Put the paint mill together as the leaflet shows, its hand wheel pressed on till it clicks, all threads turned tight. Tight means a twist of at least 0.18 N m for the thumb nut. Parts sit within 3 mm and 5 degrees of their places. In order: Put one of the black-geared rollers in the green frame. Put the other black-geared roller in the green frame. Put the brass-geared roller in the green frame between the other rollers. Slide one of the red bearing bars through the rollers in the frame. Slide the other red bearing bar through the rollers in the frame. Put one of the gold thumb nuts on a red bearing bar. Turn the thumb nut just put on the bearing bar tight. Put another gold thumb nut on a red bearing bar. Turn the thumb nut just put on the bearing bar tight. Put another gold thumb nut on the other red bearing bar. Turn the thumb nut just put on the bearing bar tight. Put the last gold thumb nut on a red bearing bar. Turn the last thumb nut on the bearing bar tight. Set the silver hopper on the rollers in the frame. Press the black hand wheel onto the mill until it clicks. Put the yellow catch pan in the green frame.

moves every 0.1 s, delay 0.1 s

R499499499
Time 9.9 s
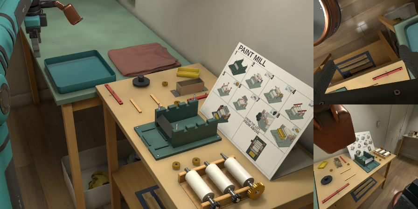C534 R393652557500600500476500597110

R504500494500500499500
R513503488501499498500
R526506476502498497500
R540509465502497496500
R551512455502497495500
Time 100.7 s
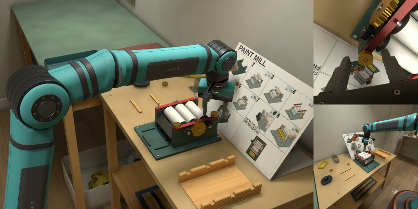C534 R547692516503599515401500517052

R499498499500423500500
R499498499500422501500
R499499499500422501500
R499499499500437501500
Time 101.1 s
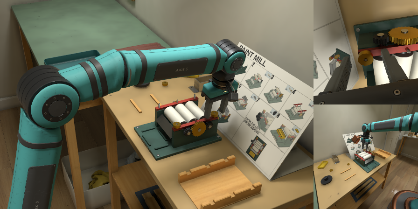C534 R547692516490599511426500433052

R499499499500459501460
R499498499500479500460
R499498499500492500462
hold
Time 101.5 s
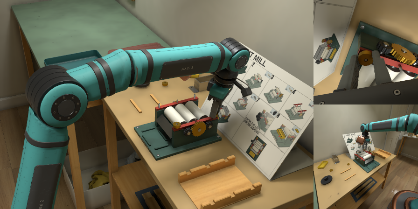C534 R547692516486599507454500411023

R500498499500501500500
R500498499500519500500
R500498499500542500500
R500498499500563500500
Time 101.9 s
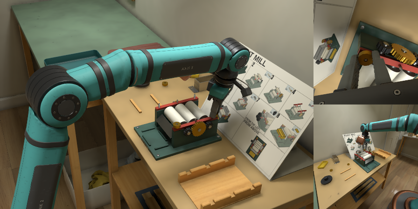C534 R547692516487599508448500414023

R500498499500574500500
R500498499500577500500
R500498499500576500500
R500498499500575500500
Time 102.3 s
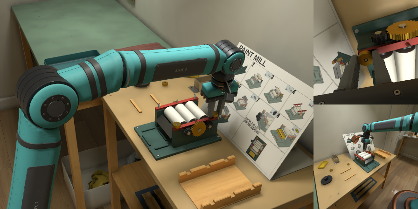C534 R547692516497599515402500481023

R500498499500574500500
R499498499500573500500
R499498499500572499500
R499498499500572499500
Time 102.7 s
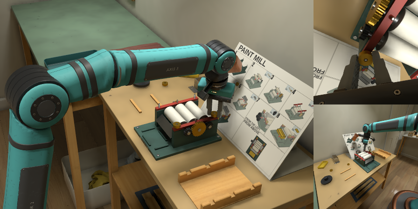C534 R547692516508599513416500554023

R499498499500572499500
R499498499500572499500
R499498499500572499500
R499498499500572499500
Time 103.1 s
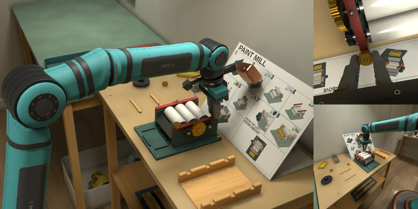C534 R547692516514599505467500594023

R499498499500573499500
R499498499500575500500
R499498499500576500500
R499498499500578500500
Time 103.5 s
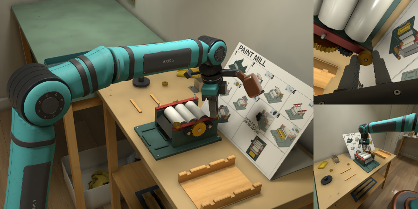C534 R547692516513599492550500586023

R499498499500579500500
R499498499500581500500
R499498499500582500500
R499498499500573500500
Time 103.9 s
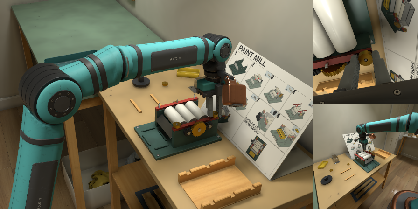C534 R547692516505599485595500532023

R499498499500551500500
hold
R499498499500512500500
hold
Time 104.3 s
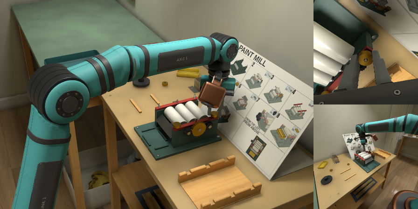C534 R547692516497599485598500479023

hold
hold
hold
R499498499500500500512
hold
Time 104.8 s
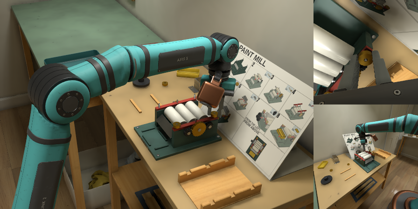C534 R547692516496599485597500476023

hold
hold
R500498499500491500505
R500498499500469500500
